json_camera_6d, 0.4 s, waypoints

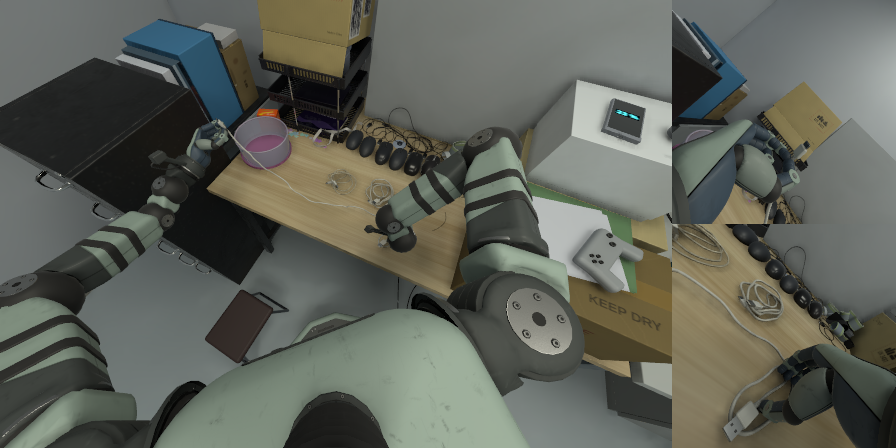R 191 33 758, -8 42 90, 54 -74 40, 40, tips 12 13 104, 17 66 105, 3 65 105, -10 67 102. L -269 -237 555, 91 -41 -4, 35 83 -43, 0, tips 14 -32 91, 16 -42 92, 5 -38 53, -8 -36 47. Camera 1446, 0 -48 -88
{"right": {"position": [0.191, 0.033, 0.758], "rotation": [-0.835, -0.524, 0.168, 0.544, -0.738, 0.399], "gripper": 0.040, "thumb": [0.012, 0.013, 0.104], "index": [0.017, 0.066, 0.105], "middle": [0.003, 0.065, 0.105], "ring": [-0.010, 0.067, 0.102]}, "left": {"position": [-0.269, -0.237, 0.555], "rotation": [-0.214, -0.381, -0.900, 0.350, 0.830, -0.434], "gripper": 0.000, "thumb": [0.014, -0.032, 0.091], "index": [0.016, -0.042, 0.092], "middle": [0.005, -0.038, 0.053], "ring": [-0.008, -0.036, 0.047]}}

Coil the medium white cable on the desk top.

{"right": {"position": [0.194, 0.034, 0.759], "rotation": [-0.513, -0.794, 0.327, 0.857, -0.454, 0.243], "gripper": 0.040, "thumb": [0.012, 0.013, 0.104], "index": [0.017, 0.066, 0.105], "middle": [0.003, 0.065, 0.105], "ring": [-0.011, 0.066, 0.101]}, "left": {"position": [-0.266, -0.224, 0.576], "rotation": [-0.230, -0.383, -0.895, 0.342, 0.829, -0.443], "gripper": 0.001, "thumb": [0.017, -0.048, 0.081], "index": [0.019, -0.029, 0.082], "middle": [0.005, -0.038, 0.053], "ring": [-0.008, -0.036, 0.048]}}
